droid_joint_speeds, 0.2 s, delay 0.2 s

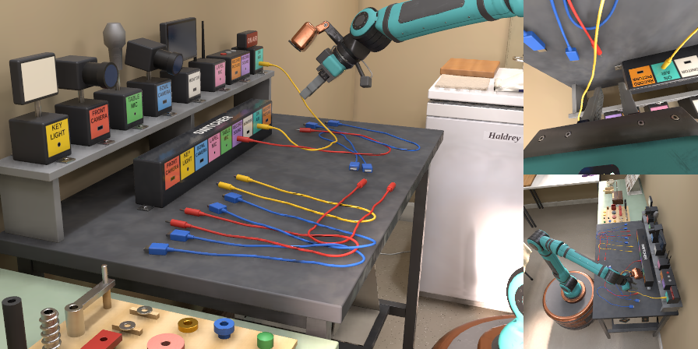R joints 30 -7 113 34 39 -49, 661 -259 109, 69 0 -72, 1 100 1, 29. Camera 211 1380 463, 31 -89 -32, -94 -33 1

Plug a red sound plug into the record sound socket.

[0.00, 0.01, 0.03, 0.04, -0.03, -0.05, 0.74]
